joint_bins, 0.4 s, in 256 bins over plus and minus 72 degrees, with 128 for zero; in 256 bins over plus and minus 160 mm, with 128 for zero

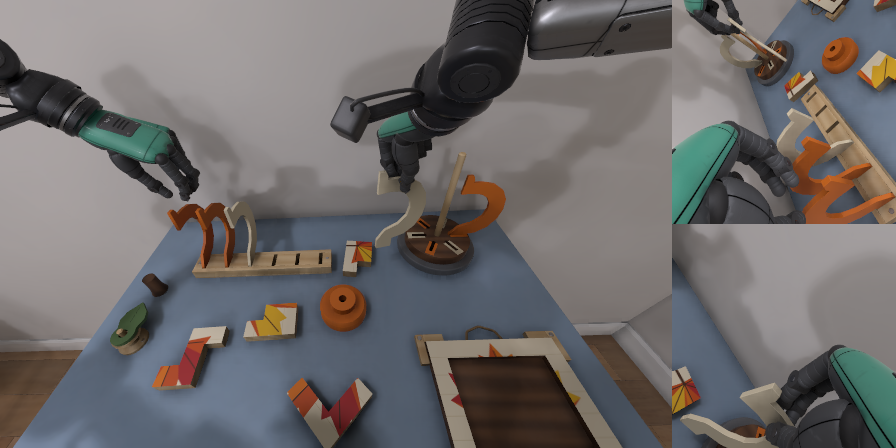R joints 139 30 -107 110 80 -64 50, 536 -7 198, 14 -18 -97, 86 51 3, 0, tips 16 40 123, 24 55 125, 6 53 125, -10 42 56, -22 41 52. L joints 47 66 0 98 102 -100 -60, 485 375 183, 19 4 -98, -20 98 0, 19, tips 15 -30 125, 23 -64 125, 7 -64 125, -10 -40 66, -21 -39 60. Torso joints 149. Base. Head 12 28. Camera 200 19 412, 72 18 -67, 20 -98 -5

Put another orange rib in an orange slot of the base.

137 125 117 126 130 94 176 0 128 128 128 128 128 128 128 128 128 128 129 127 128 129 127 128 128 128 128 128 128 128 51 128 128 128 128 128 128 128 128 128 128 128 128 128 128 128 128 128 128 128 128 128
